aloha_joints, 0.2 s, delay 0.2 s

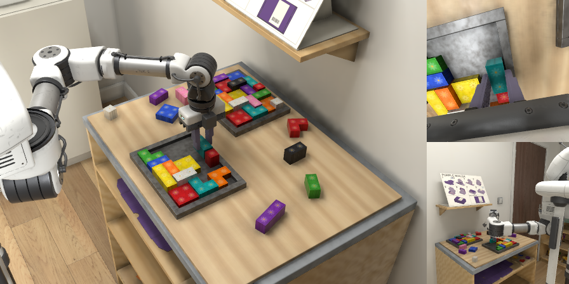R joints -69 91 86 114 -92 -93 45, 681 89 63, 0 0 -100, 100 -1 0, 26. Torso joints 635. Base. Camera 148 -792 953, 41 64 -65, 84 -54 0
[-1.197, 1.584, 1.497, 1.993, -1.614, -1.628, 0.781, 0.24, 0.635, 0.000, 0.000, 0.000]

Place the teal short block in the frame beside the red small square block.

[-1.193, 1.570, 1.513, 1.990, -1.594, -1.618, 0.781, 0.14, 0.635, 0.000, 0.000, 0.000]
